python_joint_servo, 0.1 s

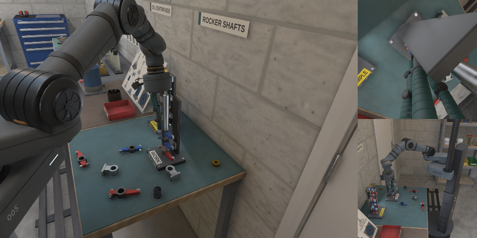R joints -40 -33 59 69 -33 74 30, 355 482 140, 13 -23 -97, 47 -84 26, 23. Torso joints 870. Base. Camera 428 -250 608, -1 86 -51, 100 3 3
arm.servo_j([-0.691, -0.582, 1.028, 1.209, -0.571, 1.291, 0.517])
arm.gripper.move(0.023)
torso.move(0.870)
base.move(0.000, 0.000, 0.000)

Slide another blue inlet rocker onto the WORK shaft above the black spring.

arm.servo_j([-0.692, -0.579, 1.032, 1.206, -0.570, 1.292, 0.522])
arm.gripper.move(0.038)
